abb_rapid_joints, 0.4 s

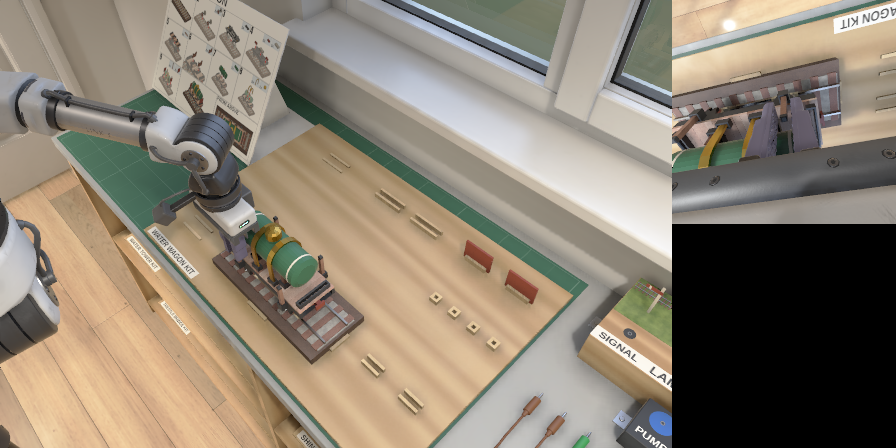R joints -75 96 97 139 -89 -81 -55, 554 33 117, 0 0 -100, 16 99 0, 16. Torso joints 643. Base. Camera 236 -476 817, 49 44 -75, 62 -78 -5
MoveAbsJ [-75.1,96.0,96.7,139.3,-88.8,-81.0,-54.7], vmax, fine, tool0;
g_MoveTo 16.0;
Set_torso [642.7];
Set_base [0.0,0.0,0.0];

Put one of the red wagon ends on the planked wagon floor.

MoveAbsJ [-75.5,97.1,93.5,139.5,-91.9,-82.3,-54.3], vmax, fine, tool0;
